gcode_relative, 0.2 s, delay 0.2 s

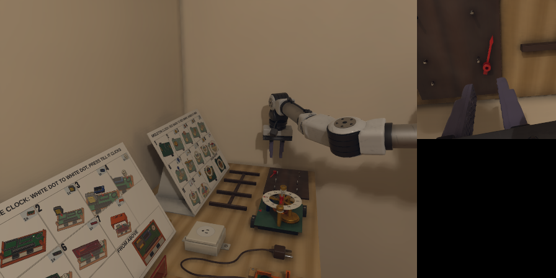R 855 -315 897, 4 -13 -99, 95 32 0, 26. Base. Camera 570 791 1305, 45 -84 -29, -88 -47 -2

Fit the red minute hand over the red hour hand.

G91 G1 X0.9 Y-3.8 Z-20.0
